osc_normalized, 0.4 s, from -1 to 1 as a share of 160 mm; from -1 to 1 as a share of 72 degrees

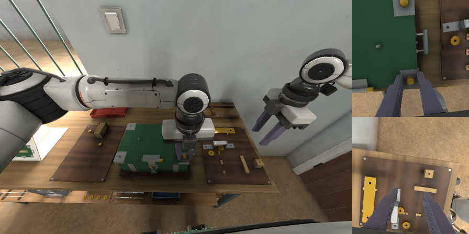R 375 -350 952, 0 0 -100, -99 13 0, 52. L 338 -58 928, 1 0 -100, -5 -100 0, 28. Base. Head -6 46. Camera 150 -8 1317, 69 -7 -72, -10 -99 0

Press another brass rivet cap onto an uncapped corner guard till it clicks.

[0.000, 0.000, 0.000, 0.000, 0.000, 0.000, 0.19, 0.035, 0.079, 0.138, 0.000, 0.000, 0.000, 0.55, 0.000, 0.000, 0.000, 0.000, 0.000]
